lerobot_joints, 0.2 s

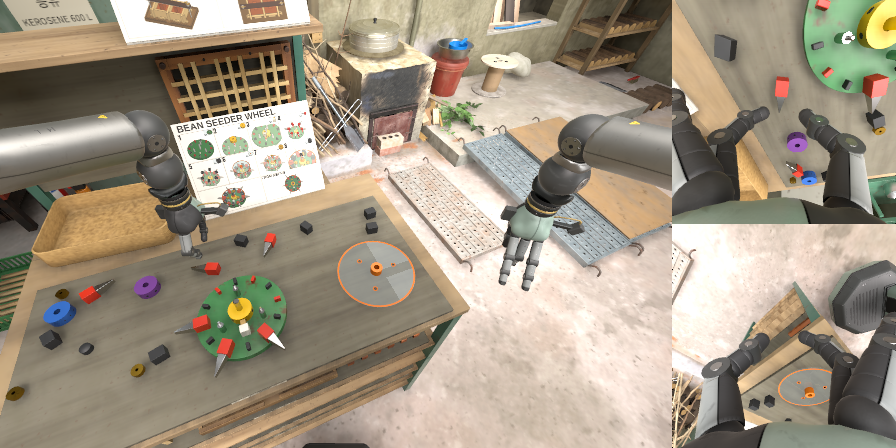R joints 98 53 -115 80 -72 8 -46, 569 -416 143, 0 0 -100, -96 29 0, 33, tips 0 -26 145, 23 102 129, 0 25 146, -23 101 131. L joints 97 43 -114 81 -72 7 129, 590 336 140, 0 1 -100, -100 -2 0, 34, tips 0 27 145, 23 -102 129, 0 -25 146, -23 -102 129. Torso joints 830. Base. Head 0 48. Camera 135 0 725, 67 0 -75, 0 -100 0
{"right_j1.pos": 98.1, "right_j2.pos": 52.5, "right_j3.pos": -115.1, "right_j4.pos": 80.2, "right_j5.pos": -72.3, "right_j6.pos": 8.1, "right_j7.pos": -45.6, "right_grip.pos": 26, "right_thumb_x.pos": 0.0, "right_thumb_y.pos": -26.5, "right_thumb_z.pos": 144.6, "right_index_x.pos": 23.0, "right_index_y.pos": 102.5, "right_index_z.pos": 129.3, "right_middle_x.pos": 0.0, "right_middle_y.pos": 24.6, "right_middle_z.pos": 146.4, "right_ring_x.pos": -23.0, "right_ring_y.pos": 100.6, "right_ring_z.pos": 131.0, "left_j1.pos": 96.9, "left_j2.pos": 43.2, "left_j3.pos": -114.2, "left_j4.pos": 80.8, "left_j5.pos": -71.9, "left_j6.pos": 7.3, "left_j7.pos": 129.0, "left_grip.pos": 27, "left_thumb_x.pos": 0.0, "left_thumb_y.pos": 26.8, "left_thumb_z.pos": 144.9, "left_index_x.pos": 23.0, "left_index_y.pos": -102.4, "left_index_z.pos": 129.1, "left_middle_x.pos": 0.0, "left_middle_y.pos": -24.7, "left_middle_z.pos": 146.4, "left_ring_x.pos": -23.0, "left_ring_y.pos": -102.3, "left_ring_z.pos": 129.2, "t1.pos": 830.5, "forward.pos": 0.0, "left.pos": 0.0, "turn_left.pos": 0.0, "pan.pos": 0.1, "tilt.pos": 48.0}

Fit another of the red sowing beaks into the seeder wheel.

{"right_j1.pos": 98.1, "right_j2.pos": 52.5, "right_j3.pos": -115.1, "right_j4.pos": 80.2, "right_j5.pos": -72.3, "right_j6.pos": 8.1, "right_j7.pos": -45.5, "right_grip.pos": 27, "right_thumb_x.pos": 0.0, "right_thumb_y.pos": -26.6, "right_thumb_z.pos": 144.5, "right_index_x.pos": 23.0, "right_index_y.pos": 102.5, "right_index_z.pos": 129.5, "right_middle_x.pos": 0.0, "right_middle_y.pos": 24.5, "right_middle_z.pos": 146.3, "right_ring_x.pos": -23.0, "right_ring_y.pos": 103.8, "right_ring_z.pos": 127.8, "left_j1.pos": 95.2, "left_j2.pos": 42.9, "left_j3.pos": -114.4, "left_j4.pos": 79.6, "left_j5.pos": -70.5, "left_j6.pos": 6.7, "left_j7.pos": 128.4, "left_grip.pos": 27, "left_thumb_x.pos": 0.0, "left_thumb_y.pos": 26.9, "left_thumb_z.pos": 144.9, "left_index_x.pos": 23.0, "left_index_y.pos": -102.0, "left_index_z.pos": 129.4, "left_middle_x.pos": 0.0, "left_middle_y.pos": -24.9, "left_middle_z.pos": 146.4, "left_ring_x.pos": -23.0, "left_ring_y.pos": -102.6, "left_ring_z.pos": 128.8, "t1.pos": 830.5, "forward.pos": 0.0, "left.pos": 0.0, "turn_left.pos": 0.0, "pan.pos": 0.1, "tilt.pos": 48.0}
